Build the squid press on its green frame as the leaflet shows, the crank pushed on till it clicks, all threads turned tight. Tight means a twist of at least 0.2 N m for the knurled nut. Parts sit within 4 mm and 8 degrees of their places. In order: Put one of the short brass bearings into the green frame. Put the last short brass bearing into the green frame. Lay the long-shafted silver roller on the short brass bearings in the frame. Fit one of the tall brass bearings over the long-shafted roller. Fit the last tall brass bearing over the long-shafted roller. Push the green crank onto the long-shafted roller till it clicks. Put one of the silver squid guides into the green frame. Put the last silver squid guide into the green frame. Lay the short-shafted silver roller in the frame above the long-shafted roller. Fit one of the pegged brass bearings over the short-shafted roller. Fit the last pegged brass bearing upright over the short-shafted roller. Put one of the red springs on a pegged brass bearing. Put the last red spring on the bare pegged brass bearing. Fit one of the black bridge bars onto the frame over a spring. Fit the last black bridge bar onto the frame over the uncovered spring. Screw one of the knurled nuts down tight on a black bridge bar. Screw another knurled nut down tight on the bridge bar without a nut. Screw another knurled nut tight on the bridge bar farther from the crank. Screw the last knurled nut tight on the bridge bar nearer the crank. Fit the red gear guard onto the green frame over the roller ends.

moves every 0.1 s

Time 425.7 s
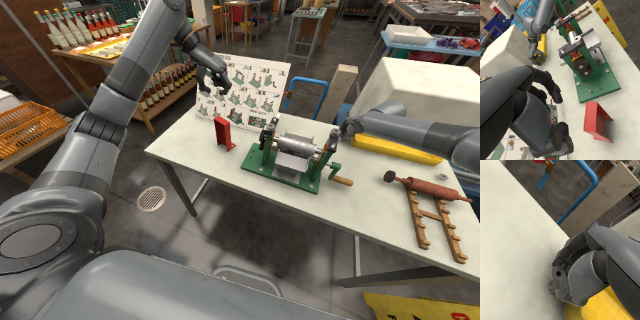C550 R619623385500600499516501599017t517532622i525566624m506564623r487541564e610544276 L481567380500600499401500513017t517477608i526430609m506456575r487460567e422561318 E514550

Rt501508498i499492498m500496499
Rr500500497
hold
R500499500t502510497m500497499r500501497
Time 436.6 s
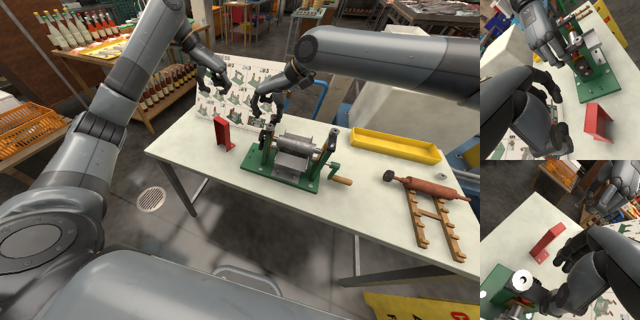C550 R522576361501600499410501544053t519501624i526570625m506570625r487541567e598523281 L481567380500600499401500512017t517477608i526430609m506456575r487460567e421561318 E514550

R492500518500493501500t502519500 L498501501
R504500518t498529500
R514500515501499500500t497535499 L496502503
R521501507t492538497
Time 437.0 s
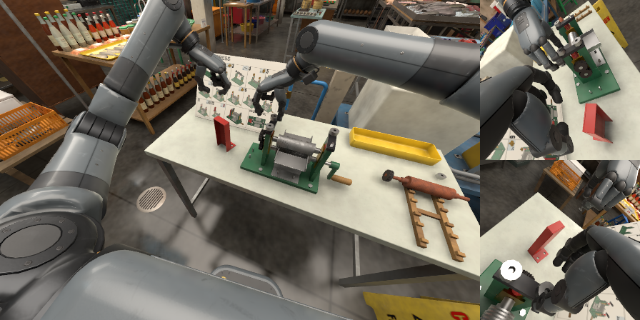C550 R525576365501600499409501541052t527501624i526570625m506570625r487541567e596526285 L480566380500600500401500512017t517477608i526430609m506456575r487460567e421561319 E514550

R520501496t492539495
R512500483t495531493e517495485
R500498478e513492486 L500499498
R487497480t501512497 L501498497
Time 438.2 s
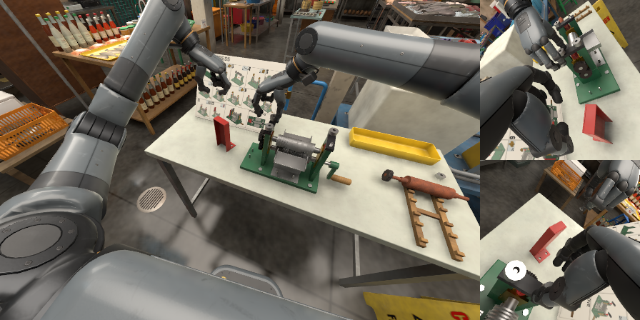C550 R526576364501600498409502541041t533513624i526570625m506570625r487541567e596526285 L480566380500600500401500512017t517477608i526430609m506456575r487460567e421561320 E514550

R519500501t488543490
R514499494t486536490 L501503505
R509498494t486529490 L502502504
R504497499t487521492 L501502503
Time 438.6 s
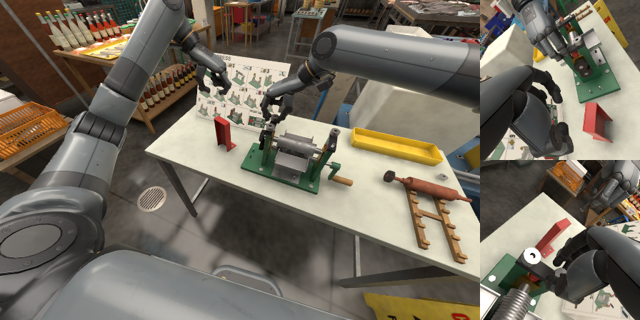C550 R531577358500600499408501540016t524537621i526570625m506570625r487541567e603525278 L481567380500600499401500512017t517477608i526430609m506456575r487460567e421561319 E514550

Rt487514493
Rt488510495 L500502502
Rt489508496
R498497506t489506497
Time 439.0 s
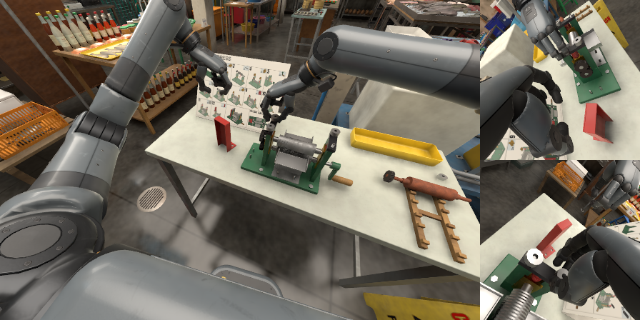C550 R531576357500600498408501540018t518536621i526570625m506571625r487541567e604525278 L481567380500600499401500512017t517477608i526430609m506456575r487460567e422561319 E514550

R493498501t490504497 L499502503
R492492499t490502498
R495482501t493502498 L498501502
R500478506t496502499
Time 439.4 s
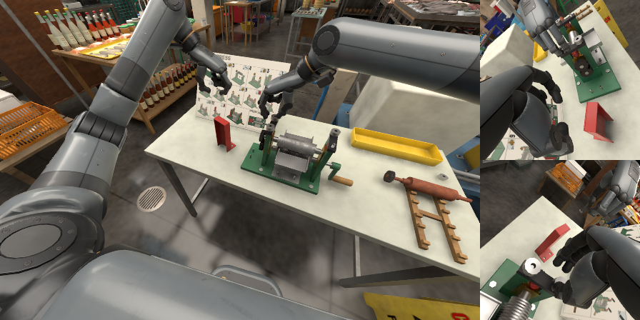C550 R528573356500600499408500540022t510532621i526570625m506571625r487541567e604523277 L481567380500600499401500512017t517477608i526430609m506456575r487460567e421561318 E514550

R506487509t501498501
R508496508t507491503
Rt508490503
hold
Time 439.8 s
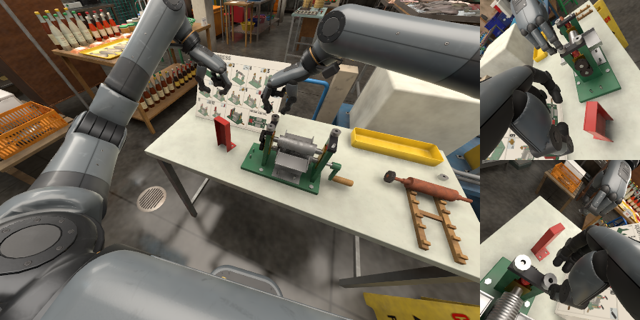C550 R531570359500600499408501540029t515525623i526570625m506571625r487541567e603523278 L481567380500600499401500512017t517477608i526430609m506456575r487460567e421561318 E514550

hold
hold
R500505500e500498499
R501510500
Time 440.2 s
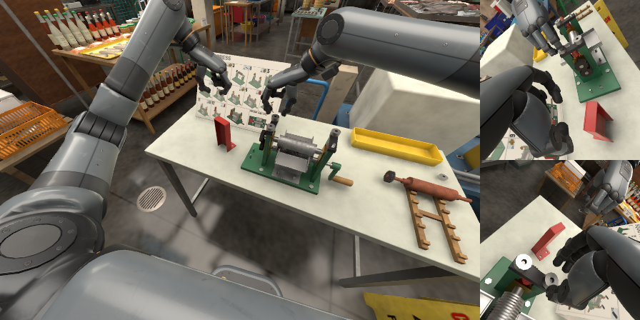C550 R531571359500600499408501540030t517523623i526570625m506571625r487541567e603523278 L481567380500600499401500512017t517477608i526430609m506456575r487460567e422561318 E514550

R501512500
R500511500
R500507500
hold
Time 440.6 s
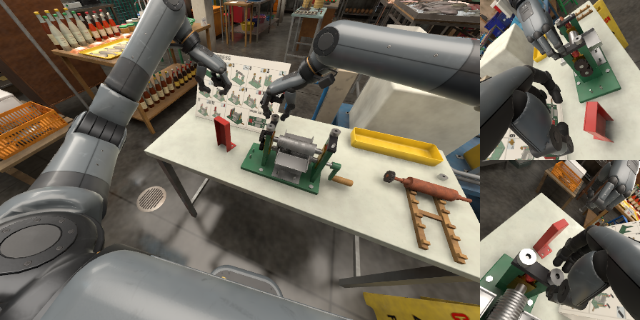C550 R531575359500600499408501540030t517523623i526570625m506571625r487541567e603525278 L481567380500600499401500512017t517477608i526430609m506456575r487460567e422561318 E514550

R500500499
hold
Rt500503500i500497500m500497500
R500501500500501500500t500509500i499491500m500491500
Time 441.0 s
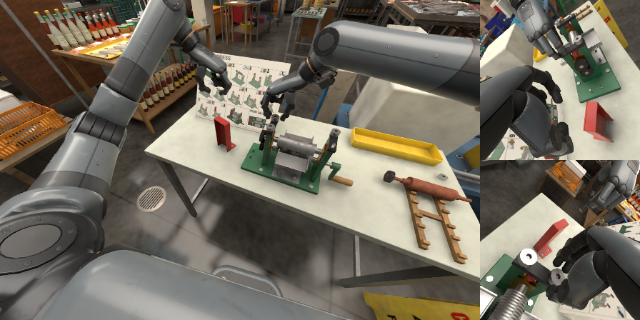C550 R531575359500600499409501540027t517525623i525569625m506569625r487541567e603525278 L481567380500600499401500512017t517477608i526430609m506456575r487460567e422561318 E514550

R499502500t500507500i499493500m500493500
Rt501511498i500495499m500495498r500500499
R499501500500501500500t503524491i499490496m500491495r500500497
Rt505537483i499483493m500485492
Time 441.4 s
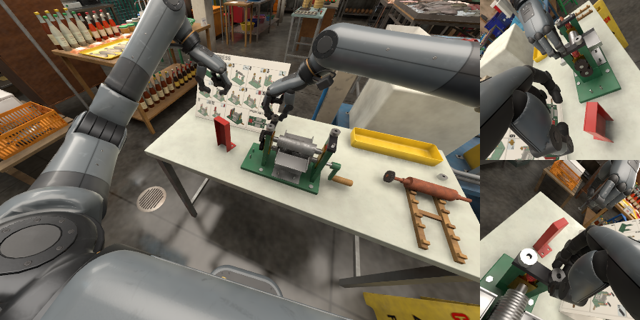C550 R531576359500600499409501542016t516531623i525564624m506562623r487541565e603525278 L481567380500600499401500512017t517477608i526430609m506456575r487460567e421561318 E514550

R499500500501502500500t505537482i499482493r500500497
R498499500501511500500t506537483i498480493m500484493r500500497
R498499501500521500500r500500497
R498499501500525500500t508537482r500500497e501480489
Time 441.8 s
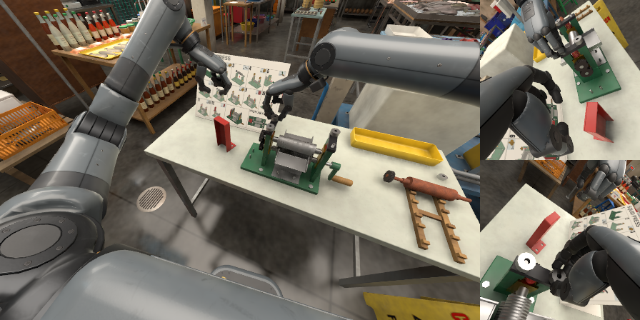C550 R531576359501600499419501559015t513531623i525563624m506563623r487541561e604522276 L481567380500600499401500512017t517477608i526430609m506456575r487460567e421561318 E514550

R498500501501526500500r500500497 L499500500
R499500501501527501500 L500500500
R500499501500526501500t513538482i499483493m500483492r500501497
R500499501500520500500e494485496
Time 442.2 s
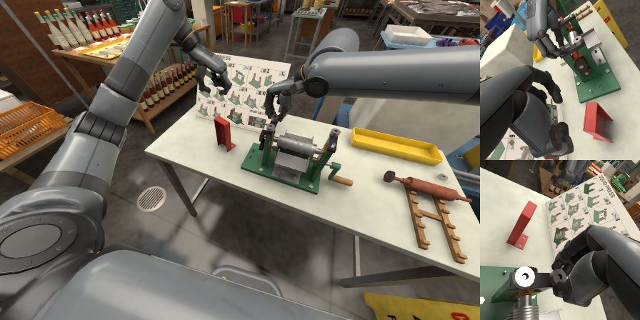C550 R531576358500600499446501584014t509531622i525561624m506563624r487541558e604514272 L481567380500600499401500512017t517477608i526430609m506456575r487460567e422561318 E514550

R500499502500514500500t516538481
R500500500500498500500
Rt518538481r500501499
hold
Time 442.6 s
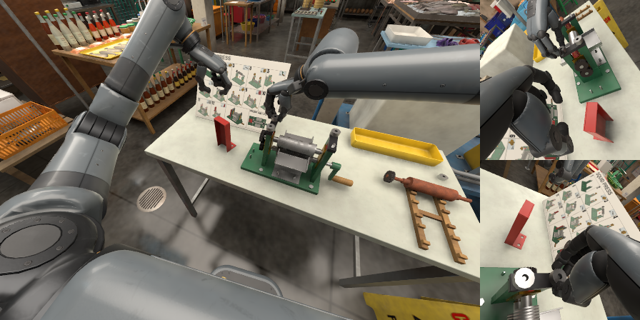C550 R530576358500600500446500584015t510531623i525562624m506563624r486542556e603513271 L481567380500600499401500512017t517477608i526430609m506456575r487460567e421561318 E514550

hold
hold
E498500
Rt517538480 E483498
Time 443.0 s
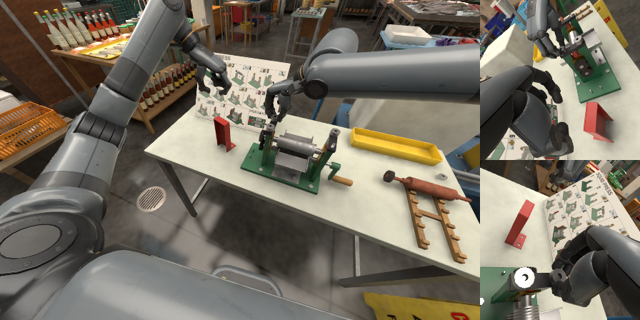C550 R530576358500600500446500584015t511531623i525562624m506563624r486543556e603513271 L481567380500600499401500512017t517477608i526430609m506456575r487460567e421561318 E514550

E461496
Rt518539480 E444494
E446495
hold
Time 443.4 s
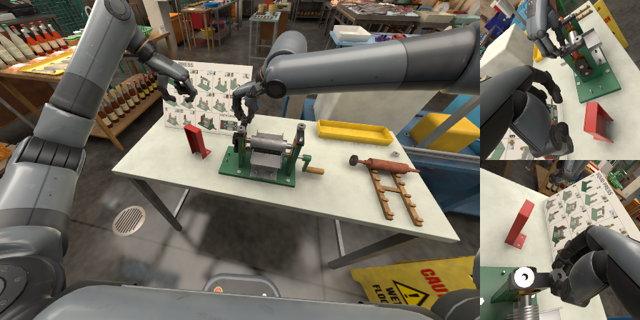C549 R506576361500600500431500572015t513531623i525562624m506563624r486543556e594513289 L453567373500600499400500494017t517477608i526430609m506456575r487460567e406561301 E504549

hold
hold
hold
Rt513538480
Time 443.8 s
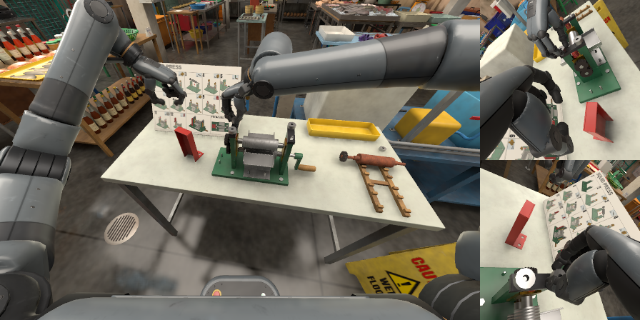C549 R498576361500600500427501568013t524533623i525561624m506563624r486543556e590513295 L445567370500600499401500488017t517477608i526430609m506456575r487460567e402561295 E500549

Rt505535482m500482491
hold
Rt498514494i499491497m500489496
Rt495485507i500501501m500501501
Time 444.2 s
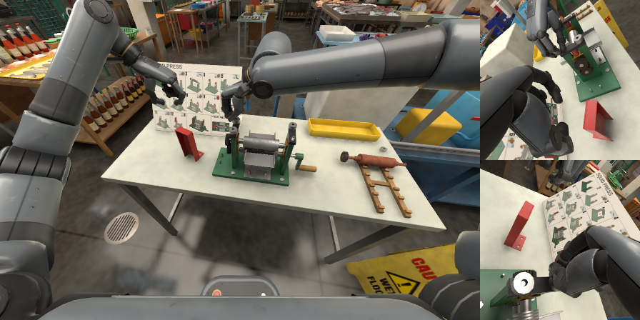C549 R498576361500600500427500568000t530552615i525558622m506559622r486543556e590513294 L445568370500600499401500488017t517477608i526430609m506456575r487460567e403561295 E500549

Rt495479507i500506502m500505502
R505500498t495478506i501507502m500506501 L503499499
Rt495480505i501506501m500504500
Rt496483504i500504500m500504500
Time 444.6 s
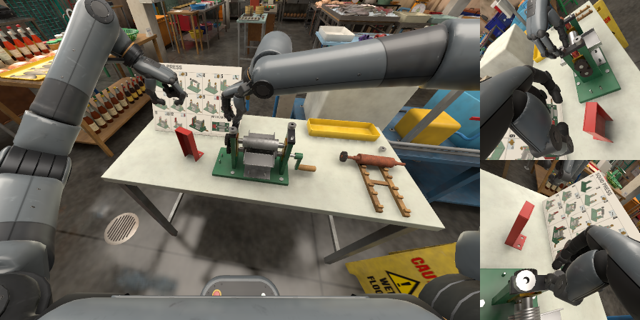C549 R498576361500600500427500569016t526533621i525565625m506566624r486543556e590513295 L445568370500600499401500488017t517477608i526430609m506456575r487460567e403561296 E500549

Rt495485502i501506500m500507500r500499503 L501500501
R500500501t493489501m500507500r500499505 L499500500
Rt494494501m500503500r500499505
R498499499t496499501m500499500r500499506 L498499498
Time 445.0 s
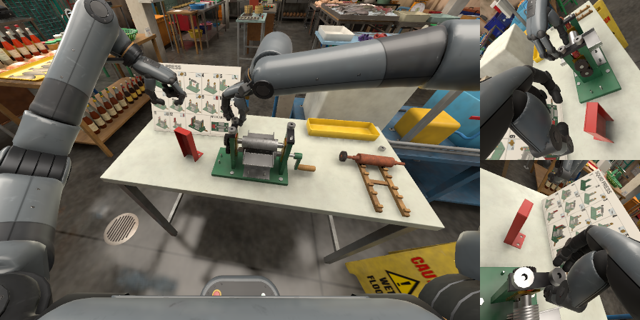C549 R498576361500600499427501569034t519521623i526570625m506572624r487541561e590513295 L445568370500600499401500488017t517477608i526430609m506456575r487460567e403561295 E500549

R498496499t498502501r500499505 L499499499
R499487500r500499504
R501474500t499501500 L500500500
R506461500r500500501
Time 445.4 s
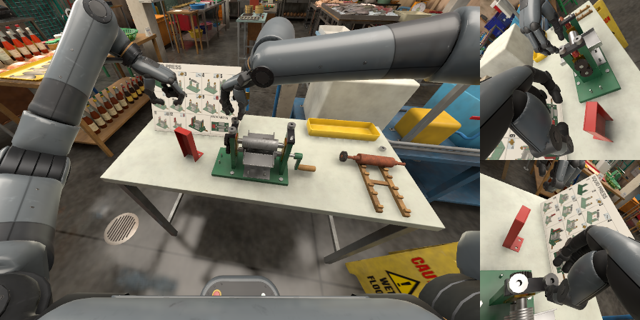C549 R498569361500600499427501569031t518523624i526570625m506570624r487540566e590512294 L444568370500600499401500488017t517477608i526430609m506456575r487460567e402561295 E500549

R514459501500502500500t499497500i500504500m500504500r500500501
R530474502500509500500 L502500500
R543492503500515500500e523495479
R550507504499517500500e525499478
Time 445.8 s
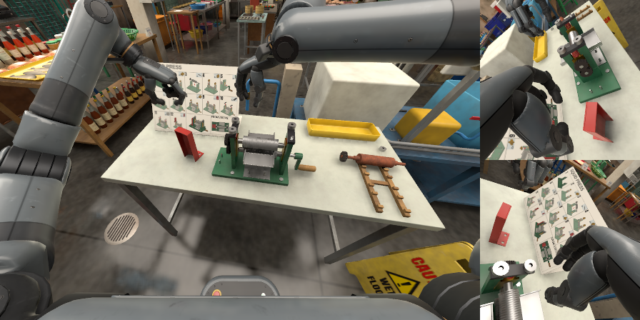C549 R510560362500600500436500577037t517520624i526574625m506574624r487540567e597509287 L445568370500600499401500488017t517477608i526430609m506456575r487460567e403561295 E500549

R553513504499517500500t500499500e526504478
R554516504500517500500e526508478
R554515504500517499500e524508478
R553515504500517499500e520508480
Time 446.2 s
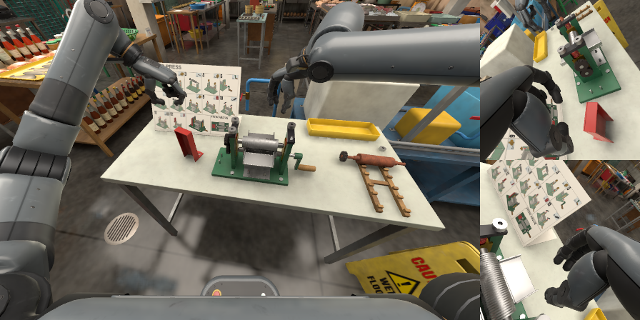C549 R535566364500600499461500592038t517520624i526574625m506574624r487540567e607512278 L445568370500600499401500488017t517477608i526430609m506456575r487460567e402561295 E500549

R553515504500517499500
R554515504500517500500
R553515504500516500500
R554515505500517499500
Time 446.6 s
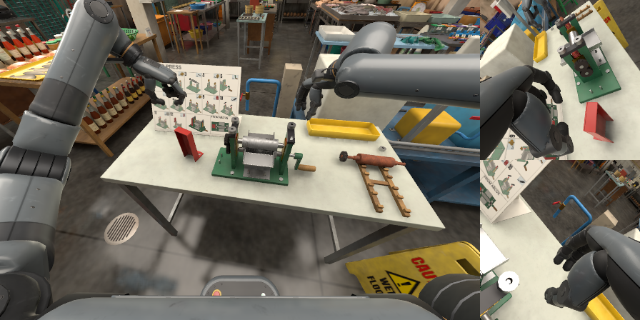C549 R556572366500600500482500598038t517520624i526574625m506574624r487540567e615516269 L445568370500600499401500488017t517477608i526430609m506456575r487460567e402561295 E500549

R554515504500517499500
R554514504500517500500e509506485
R553514504500517500500e507504487
R553514505500517499500
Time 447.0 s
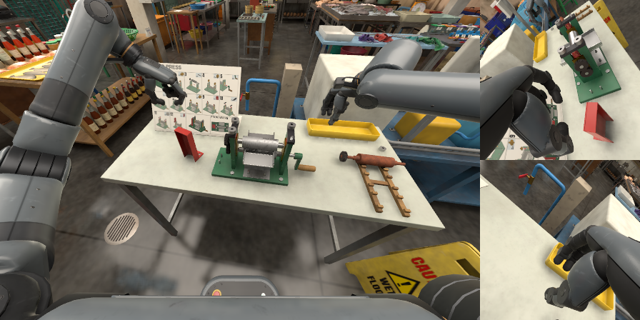C549 R582579368500600500511500599038t517520624i526574625m506574624r487540567e620519262 L445568370500600499401500488017t517477608i526430609m506456575r487460567e402561295 E500549

R553515504500517499500
R553515504500517500500
R554515504500517500500
R554515504500517500500
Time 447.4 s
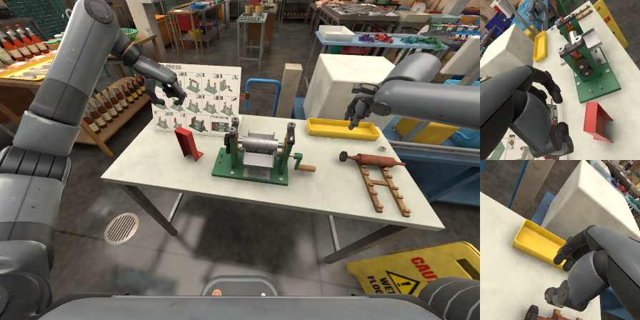C549 R602585369500600499532501595038t517520624i526574625m506574624r487540567e622523260 L445568370500600499401500488017t517477608i526430609m506456575r487460567e402561295 E500549

R554515504500517499500
R553514504500517499500e499502505
R553514504500517499500e498501507
R553514505501517499500
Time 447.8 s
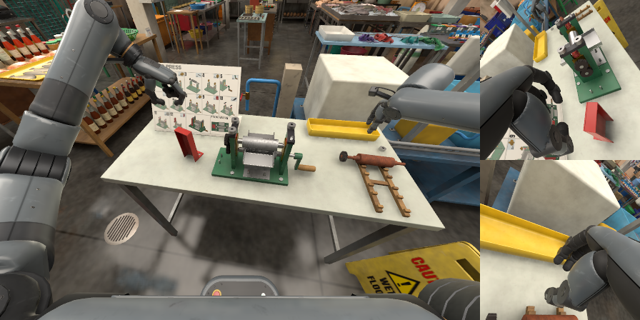C549 R628592371500600499558501582038t517520624i526574625m506574624r487540567e622524261 L445568370500600499401500488017t517477608i526430609m506456575r487460567e402561295 E500549

R553515504500517500500
R554515504500517500500
R552514505501516499500
R549515504501516499500e492507522
